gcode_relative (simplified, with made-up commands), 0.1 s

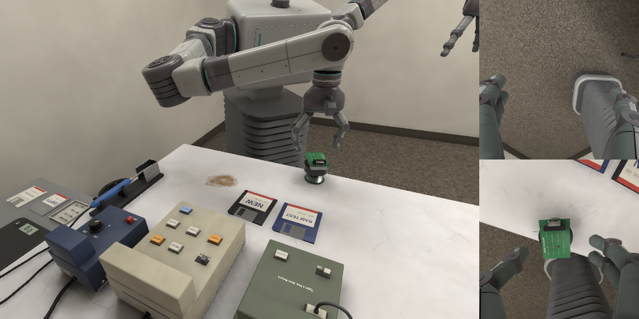R 570 -110 850, 0 0 -100, -37 -93 0, 76, tips 0 -47 145, 12 45 147, -12 46 147. L 496 426 1024, 0 0 -100, 0 -100 0, 126, tips 0 75 145, 12 -74 147, -12 -74 147. Camera 1025 -464 1138, -82 26 -51, 33 94 -4

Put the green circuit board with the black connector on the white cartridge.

T1 G91 G1 X-14.1 Y-8.7 Z17.9 A0.0 B0.0 C0.0 S108.0
T1 M100 (thumb) 0.0 -5.3 0.1
T1 M100 (index) 0.0 5.7 0.1
T1 M100 (middle) 0.0 6.0 0.1
